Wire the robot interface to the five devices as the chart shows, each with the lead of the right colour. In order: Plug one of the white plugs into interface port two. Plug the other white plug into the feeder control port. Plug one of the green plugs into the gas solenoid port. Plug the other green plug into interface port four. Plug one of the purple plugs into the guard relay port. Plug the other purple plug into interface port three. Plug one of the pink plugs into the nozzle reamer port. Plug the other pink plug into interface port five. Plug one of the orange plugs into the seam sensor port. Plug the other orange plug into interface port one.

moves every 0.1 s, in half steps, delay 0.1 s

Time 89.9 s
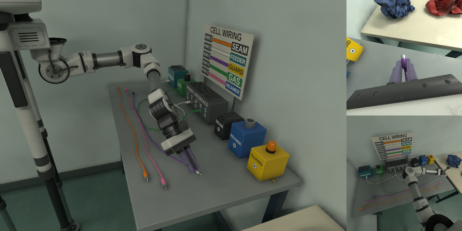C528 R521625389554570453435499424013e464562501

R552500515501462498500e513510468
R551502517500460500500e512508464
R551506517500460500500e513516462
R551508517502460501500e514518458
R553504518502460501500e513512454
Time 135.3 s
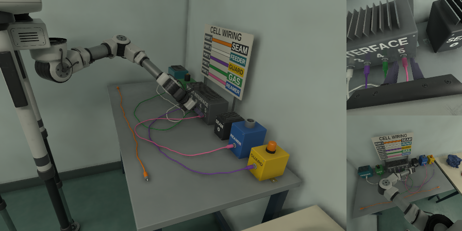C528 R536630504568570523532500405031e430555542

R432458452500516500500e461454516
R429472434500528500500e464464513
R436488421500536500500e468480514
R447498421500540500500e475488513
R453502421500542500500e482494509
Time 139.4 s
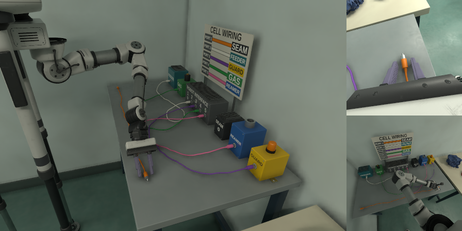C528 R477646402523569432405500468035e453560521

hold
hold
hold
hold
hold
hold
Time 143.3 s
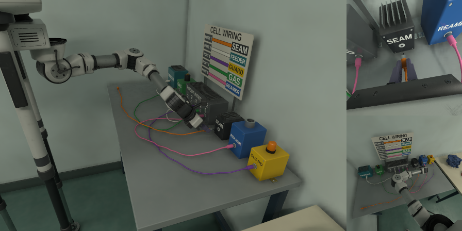C528 R544637468568570523532500405013e451570524

R500500500
hold
hold
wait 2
R513498504500498500500
R525498506
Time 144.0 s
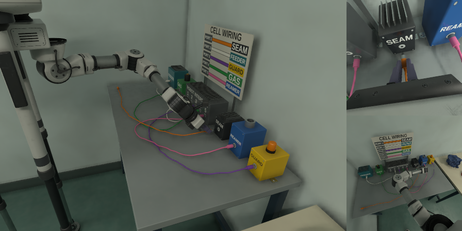C528 R545637468568569523532500405013e451570523

R529498508
R523500506
R519500506
R519500506
R521500507
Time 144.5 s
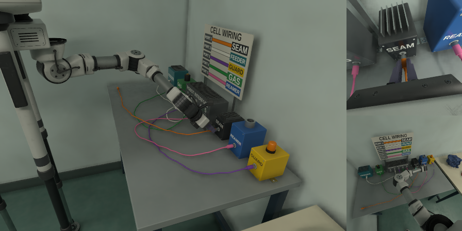C528 R550636470568570524533500406013e453571521

R524500510501500498500
R522500510
hold
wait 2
R508498503
R502498501
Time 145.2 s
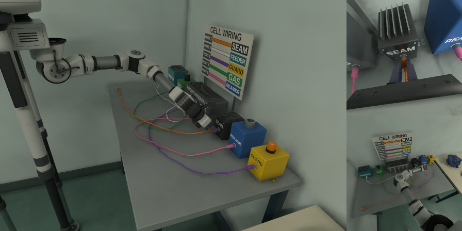C528 R552636470567570524533500406013e453571521

R500498500
R498498499
hold
R498498499
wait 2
R498498499500500500519
hold
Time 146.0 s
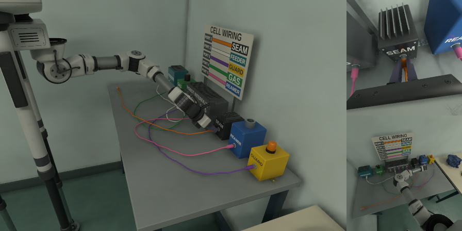C528 R552637470568570524533500406013e453571521

hold
hold
hold
hold
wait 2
R492482497
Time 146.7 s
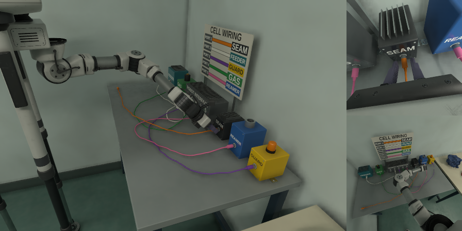C528 R551636470568569524533500406032e453571521

R481464494e496472507
R460448488
R438446490502496501500
R419460515502490501500
R411472546500482500500
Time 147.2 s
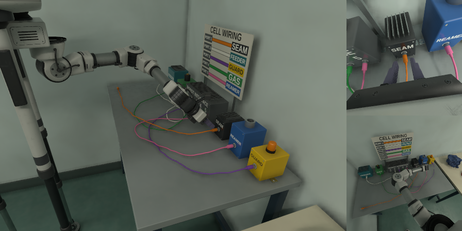C528 R542626468568569525535500406032e449563526

R409488571500476500500e448482554
R414496581500474500500e444484553
R417502588502472501500e443490550
R419502591499472502500e440494547
R417502590499470502500e435494548
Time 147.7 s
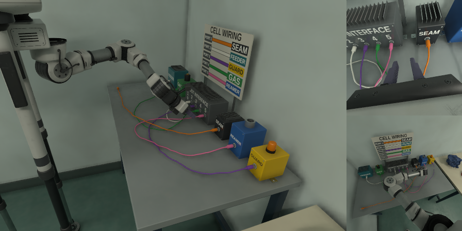C528 R521624487562569538553500415032e435560540

R417504588499472502500e432496545
R417502588502472501500e432496540
R417502588502472501500e428492539
R417502588500472500500e425490534
R418502586500472500500e421492533
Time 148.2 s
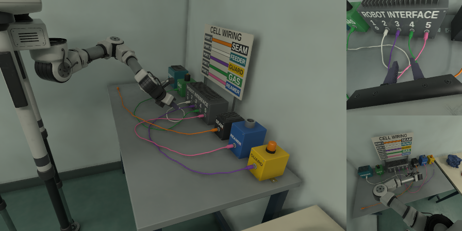C528 R500624509551569552571500430032e416559551

R417502588500472500500
R420502587499472502500
R419502589501472503500
R420502587502472501500
R420502587500472500500e412486510
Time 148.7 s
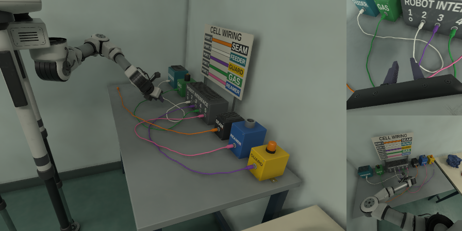C528 R480625532537569562586500449032e394557557

R420502587500472500500
R418502586500472500500
R418502586500474500500
R419502584499474502500
R419500584499474502500e420484488
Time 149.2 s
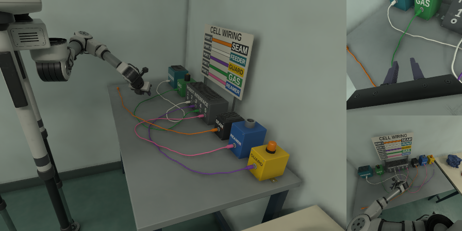C528 R460625554522569569595500470032e371555558

R417500584500472500500e423484485
R416502586502472501500e425486483
R417502584500472500500e431492481
R419502584500474500500e437492479
R419504584500474500500e437494479
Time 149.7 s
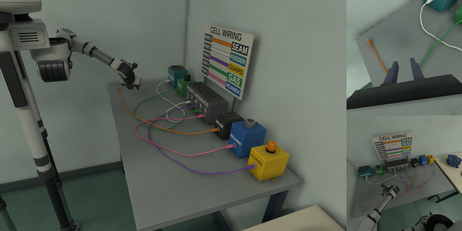C528 R439626576504570572600500494032e352552553

R417506584500472500500e448498480
R419510584500472500500e453504482
R421514585500474500500e465506484
R424522580500476500500e468512487
R430524571502478501500e475516492
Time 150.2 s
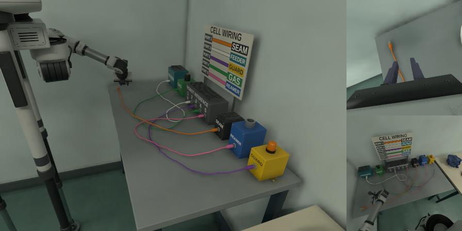C528 R418628597488570571599500517032e341552549

R446522554502482501500e489512496
R464516537500488500500e494510498
R483508518500494500500
R494502506
hold
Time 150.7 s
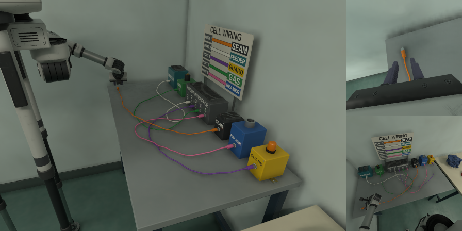C528 R408632608480569569596500528032e339555548

hold
hold
R494508517
R488518534
R483530551500498500500
R481534555
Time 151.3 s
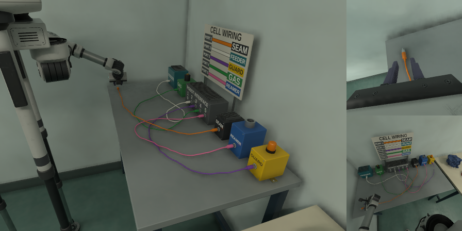C528 R407635612480569569596500528032e339557549

R485536545
R491534527
R496532511
R499528504
R500520500
